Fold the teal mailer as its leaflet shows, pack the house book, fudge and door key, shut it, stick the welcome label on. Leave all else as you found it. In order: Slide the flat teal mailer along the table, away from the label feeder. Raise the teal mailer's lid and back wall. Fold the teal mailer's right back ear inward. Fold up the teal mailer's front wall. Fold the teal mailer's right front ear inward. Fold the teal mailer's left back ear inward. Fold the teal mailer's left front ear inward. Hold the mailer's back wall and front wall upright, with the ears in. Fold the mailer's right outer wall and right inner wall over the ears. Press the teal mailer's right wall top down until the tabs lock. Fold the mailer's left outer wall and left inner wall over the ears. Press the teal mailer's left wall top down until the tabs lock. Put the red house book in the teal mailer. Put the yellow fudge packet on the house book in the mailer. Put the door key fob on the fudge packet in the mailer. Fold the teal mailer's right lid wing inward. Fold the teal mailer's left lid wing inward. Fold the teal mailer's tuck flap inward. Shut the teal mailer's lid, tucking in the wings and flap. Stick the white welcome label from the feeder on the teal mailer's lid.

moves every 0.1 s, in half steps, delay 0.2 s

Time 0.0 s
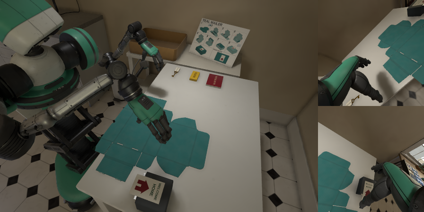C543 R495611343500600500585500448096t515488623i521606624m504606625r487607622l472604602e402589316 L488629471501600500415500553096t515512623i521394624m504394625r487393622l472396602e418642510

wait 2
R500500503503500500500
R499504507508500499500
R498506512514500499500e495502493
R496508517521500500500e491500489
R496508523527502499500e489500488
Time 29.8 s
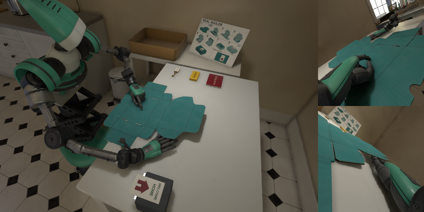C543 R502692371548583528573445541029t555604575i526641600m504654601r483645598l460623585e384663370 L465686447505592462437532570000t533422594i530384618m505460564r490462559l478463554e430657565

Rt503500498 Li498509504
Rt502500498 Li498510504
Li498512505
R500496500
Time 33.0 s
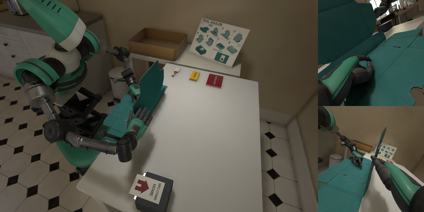C543 R470658381485583554541455580027t555603576i526640601m504651606r483644599l460623585e395643364 L465686446506592460437534570000t533422594i529389621m505460564r490462559l478463554e429657565

Rt482485508i502489506r505442442l515437456
Rt488492503i504492504l511476458
Rt496497500i502490504l503499479
Rt499498502i503490504m500501495r500501494l500501493 Li495521505
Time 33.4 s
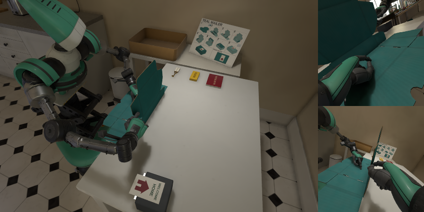C543 R470658381485583554541455580000t537582594i526619618m505540575r490536575l476538577e395643364 L465686446506592460437534570000t533422594i529390621m505460564r490462559l478463554e429657565

Rt500498501i503493502r500501495
Rt500499500i503494502
Ri503496501m500500499
hold
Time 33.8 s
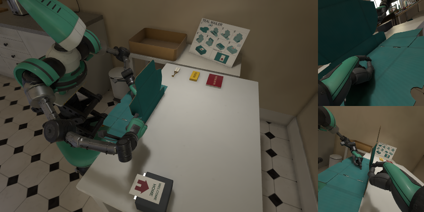C543 R470658381485583554541455580000t533579595i528609622m505541565r490538560l478538555e395643364 L465686446506592460437534570000t533422594i529390621m505460564r490462559l478463554e430657565

R508502509501496493500
R520506522501488480500i501499500 Li496522505
R531514534502482470500
R535518540503480466500
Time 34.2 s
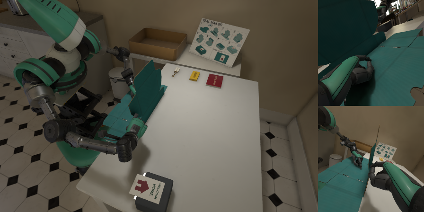C543 R470658381486583554540455580000t533578594i530606622m505541564r491538558l478538555e395644365 L465686446506592460438534570000t533422594i529390621m505460564r490462559l478463554e430657565

R530522539503482466500i500501500
R526526535501482467500i500502500
R520534532495484475500i500503499
R511542530488488487500i501504499
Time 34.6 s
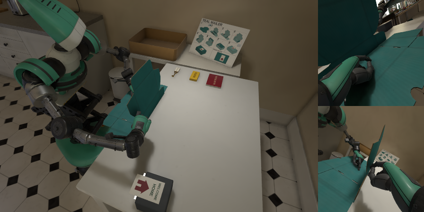C543 R476661388498583555519446582000t533578594i529606622m505541564r491538558l478538555e400644370 L465686446506592460437534570000t533422594i529390621m505460564r490462559l478463554e430657565

R501546530478494498500i501504499e490514497
R489536522469500503500i501502499
R479520516466508503500i501501500
R473510514466518503500i501499500
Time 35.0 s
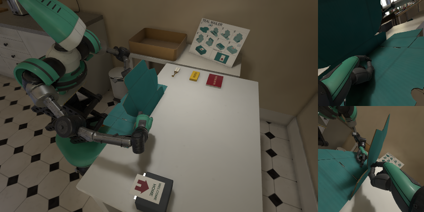C543 R479669394503587549506451587000t533578594i529611621m505541564r491538558l478538555e402646372 L465686446506592460437535570000t533422594i529391621m505460564r490462559l478463554e429657565

R475506505473522504500 Li496520504
R486504488487522503500i499494502
R497504466499520502500i499495502
R503506447507518504500i500495502 Li496520505
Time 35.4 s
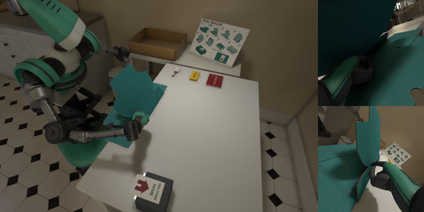C543 R474671396504595529515470594000t533578594i530615619m505541564r491538558l478538555e392650366 L465686446506592460437534570000t533422594i528391621m505460564r490462559l478463554e429657565

R502512439510518506500i500495502
R500520435509516508500
R496526436508516509500i501496502 Li496519505
R492528438507518511500i501497501
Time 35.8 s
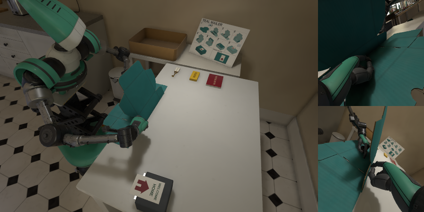C543 R474672387506595532529468590000t533578594i528610621m505541564r491538558l478538555e388650363 L465686446506592460437534570000t533422594i528391621m505460564r490462559l478463554e429657565

R486528449507520511500 Li497519505
R481520463504522511500i501499500
R473510482499524507500i501501500
R463498503492526501500i501502499e412508465 Li496518504
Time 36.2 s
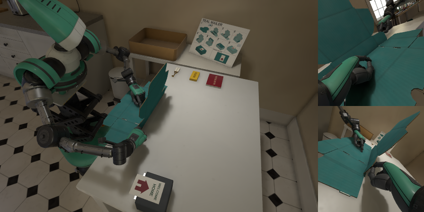C543 R472678375504593536542466584000t533578594i528607623m505541564r491538558l478538555e385650362 L465686446506592460437535570000t533422594i528391622m505460564r490462559l478463554e429657565

R456490521488526495500i501502499e396498462 Li496518504
R456482534487526494500i501502499
R462478542488528495500 Li497517504
R470478548490528497500
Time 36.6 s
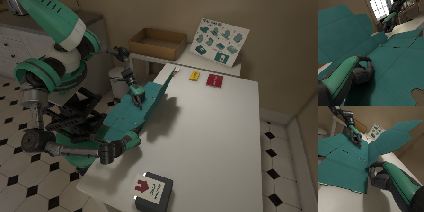C543 R465678374508595531558470576000t533578594i529608622m505541564r491538558l478538555e370652355 L465686446506592460437535570000t533422594i529391622m505460564r490462559l478463554e429657565

R479478553491528495500i501502500 Li497516504
R489480556493528496500
R498484558495526496500
R505492559497526497500i501502499
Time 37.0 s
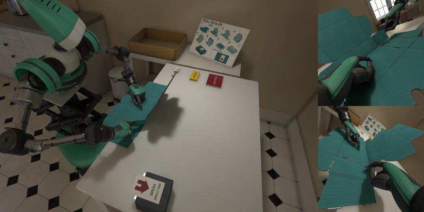C543 R458674383516596521571474565000t533578594i529609622m505541564r491538558l478538555e353646350 L465686446506592460437535570000t533422594i529391622m505460564r490462559l478463554e429657565

R511500559498524499500 Li496516504
R519504555498524499500i501503498
R526508550498526499500i500502499 Li496515504
R528514544498526499500i500500499
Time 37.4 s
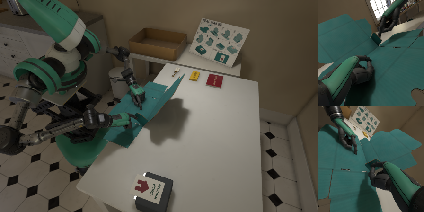C543 R459672394521597514582475551000t533578594i529611622m505541564r491538558l478538555e351643349 L465686446506592460437534570000t533422594i529391622m505460564r490462559l478463554e429657565

R530518539498526499500i500499500 Li497515504
R531520529497524497500
R530522520494522498500i500499500
R527522515494520498500
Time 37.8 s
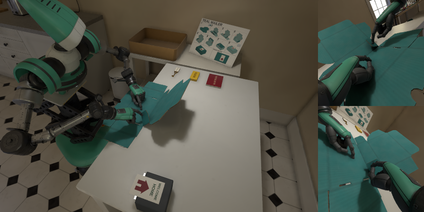C543 R464674404524597509590475536000t533578594i529611621m505541564r491538558l478538555e357650353 L465686446506592460437534570000t533422594i529391621m505460564r490462559l478463554e429657565

R513512506
R491494492502492501500i499498501
R471476476505474504500
R460466461507466504500
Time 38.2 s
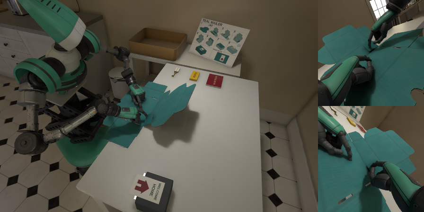C543 R469677407526597502593474525000t533578594i529610621m505541564r491538558l478538555e363657357 L465686446506592460437534570000t533422594i529391621m505460564r490462559l478463554e429657565

R462462449506464502500 Li497515504
R464464441503466503500i501502500
R473472448502472501500 Li497514504
R488484471
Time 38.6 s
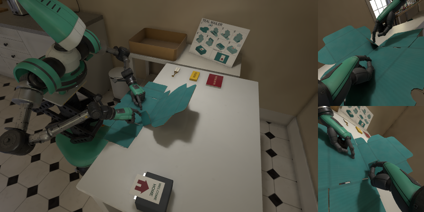C543 R461671401523597511587475543000t533578594i528607622m505541564r491538558l478538555e354645350 L465686446506592460437534570000t533422594i529391621m505460564r490462559l478463554e429657565

hold
R501500498
R501502498
Li496514505
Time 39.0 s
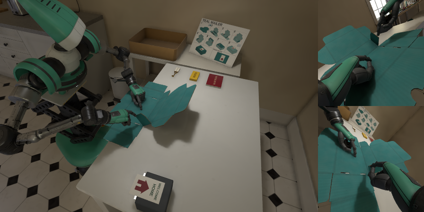C543 R458667394521597514581474553000t533578594i529610622m505541564r491538558l478538555e350639348 L465686446506592460437534570000t533422594i529390621m505460564r490462559l478463554e429657565

hold
hold
R504504498 Li497513504
hold
hold
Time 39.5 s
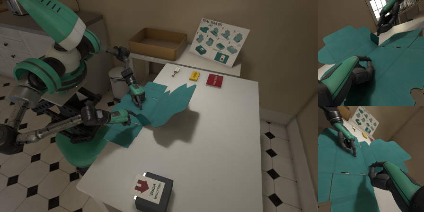C543 R457667394521597514581474553000t533578594i529610622m505541564r491538558l478538555e350639348 L465686446506592460437535570000t533422594i529390622m505460564r490462559l478463554e429657565

hold
L500508497
L498494493i497513503
L498482493
L498476496i498512502e519484493
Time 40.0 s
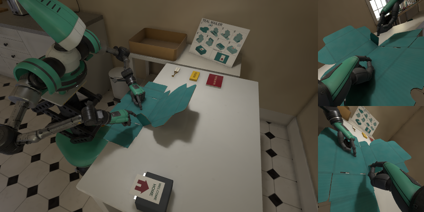C543 R458668394521597514581474553000t533578594i529610622m505541564r491538558l478538555e350640348 L465685446506592461437534570000t533422594i528390622m505460564r490462559l478463554e429657565

L497482500i499509502
L499490502i501495499
Li503490498
Li503489497
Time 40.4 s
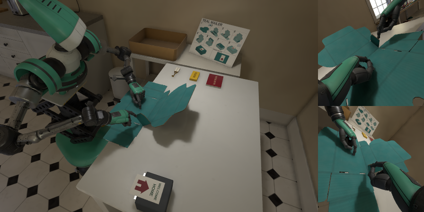C543 R458668394521597514581474553000t533578594i529610622m505541564r491538558l478538555e350640348 L465682445504593464437531571000t533422594i525404625m505460564r490462559l478463554e432655563

R500498500 L500498500i502492497
R499486502e499492502 L500488500e490502497
R499468502500500497500e498486509 L500468500500500497500e478496492
R497450500e497478513 L499450502e469484490
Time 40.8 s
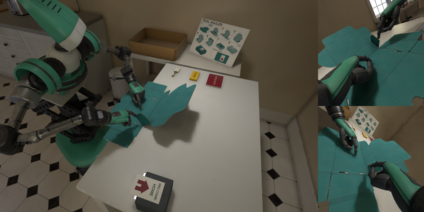C543 R458668394521597514581475553000t533578594i529610622m505541564r491538558l478538555e350640348 L465681445504593464436530571000t533422594i529392622m505460564r490462559l478463554e433655563

R497442500e500476516 L497442500e469474487
R498444499e503472515 L497446500e472468487
R501454498e503470515 L500454500e475466489
R500464500e500472516 L500464500e475466492
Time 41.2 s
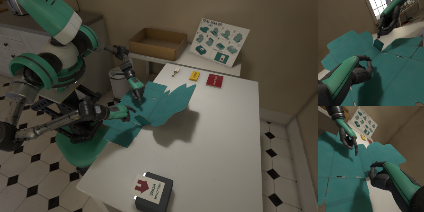C543 R458658394523596514581473553000t533578594i529610622m505541564r491538558l478538555e350636350 L465672445505593464437531571000t533422594i529390621m505460564r490462559l478463554e428652561

R500464500e500472516 L500464500e474468491
R500468500e501472517 L500468500499500502500e472470490
R502478501500500503500e500476518 L500478500500500503500e471474488
R502496501e501492514 L500496500e478492489
